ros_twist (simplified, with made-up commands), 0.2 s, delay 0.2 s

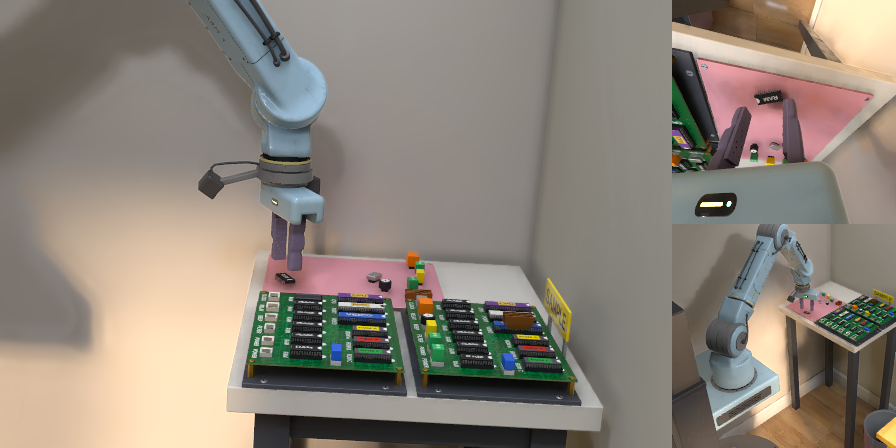R 586 208 36, 0 0 -100, -44 90 0, 38. Camera 630 -1143 416, 2 97 -24, 100 0 6

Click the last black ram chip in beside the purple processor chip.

twist: {linear: {x: 0.002, y: -0.001, z: -0.045}, angular: {x: 0.00, y: 0.00, z: 0.00}}
gripper: {position: 0.038}
